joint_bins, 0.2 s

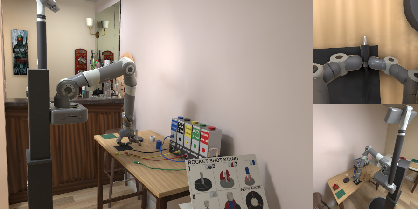R joints 5 63 23 111 -64 -4 74, 534 239 11, 12 41 -91, 99 -8 10, 8, tips 0 -18 158, 30 110 169, 0 14 159, -30 112 167. Torso joints 910. Base. Camera -171 -1487 622, 48 86 -15, 87 -48 5

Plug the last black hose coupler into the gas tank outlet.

134 124 131 134 129 125 129 0 128 129 128 128 127 129 128 127 127 128 126 130 128 128 128 128
